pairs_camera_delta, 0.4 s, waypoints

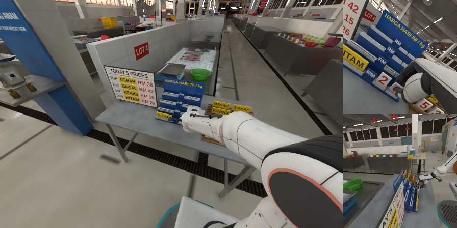R 134 51 807, 9 51 85, 29 -83 47, 3, tips 21 55 176, 33 79 178, 9 80 177, -14 61 79, -31 60 72. Base. Head 20 42. Camera 637, 0 -75 -67

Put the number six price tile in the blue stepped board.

position x=+2 y=+0 z=+9 grip=-3 thumb thumb_x=+1 thumb_y=+12 thumb_z=-4 index index_x=-1 index_y=-7 index_z=-3 middle middle_x=+0 middle_y=-5 middle_z=-2 ring ring_x=+0 ring_y=+0 ring_z=+0 little little_x=+1 little_y=+0 little_z=+0 | base forward=+0 left=+0 turn_left=+0.0 | head pan=-0.2 tilt=+0.0
